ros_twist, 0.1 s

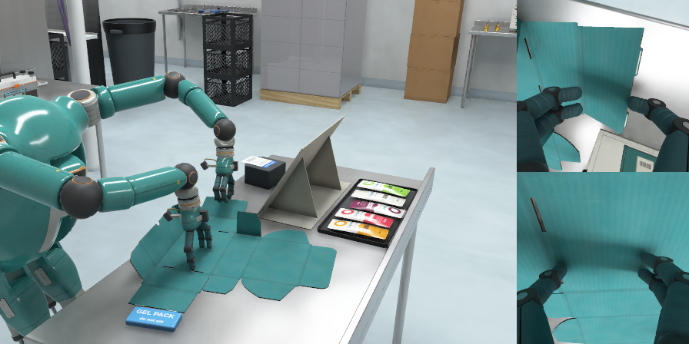R 553 -55 20, 14 1 -99, -1 100 1, 97, tips 0 -57 145, 12 57 146, -12 56 147. L 541 251 43, 7 -21 -97, 3 98 -21, 53, tips 0 39 132, 12 -32 131, -12 -32 131. Base. Camera 1009 -1303 797, -21 90 -37, 97 23 1

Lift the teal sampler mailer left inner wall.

right_twist: {linear: {x: 0.000, y: 0.000, z: 0.000}, angular: {x: 0.00, y: 0.00, z: 0.00}}
right_gripper: {position: 0.099}
right_thumb: {thumb_x: 0.000, thumb_y: 0.000, thumb_z: 0.000}
right_index: {index_x: 0.000, index_y: 0.000, index_z: 0.000}
right_middle: {middle_x: 0.000, middle_y: 0.000, middle_z: 0.000}
left_twist: {linear: {x: -0.005, y: -0.048, z: 0.079}, angular: {x: -0.46, y: 0.03, z: -0.06}}
left_gripper: {position: 0.036}
left_thumb: {thumb_x: 0.000, thumb_y: -0.012, thumb_z: -0.006}
left_index: {index_x: 0.000, index_y: 0.000, index_z: 0.000}
left_middle: {middle_x: 0.000, middle_y: 0.000, middle_z: 0.000}
cmd_vel: {linear: {x: 0.000, y: 0.000}, angular: {z: 0.00}}
